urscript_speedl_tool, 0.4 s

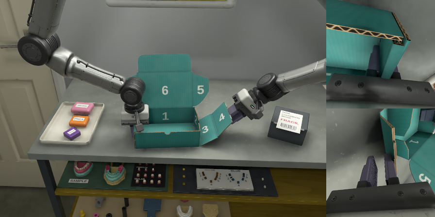R 239 627 862, -72 69 -3, -69 -72 -3, 17. L -99 682 846, 0 100 0, -100 0 -4, 9. Base. Camera 704, 0 57 83, 100 0 0

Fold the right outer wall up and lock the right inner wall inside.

speedl(in_tool([0.000, 0.119, 0.026, 0.25, -0.01, -0.01]), a=5) # right
rq_move(93) # right
speedl(in_tool([0.001, 0.000, 0.000, 0.00, 0.00, 0.00]), a=5) # left
rq_move(255) # left
set_base([0.000, 0.000, 0.000])
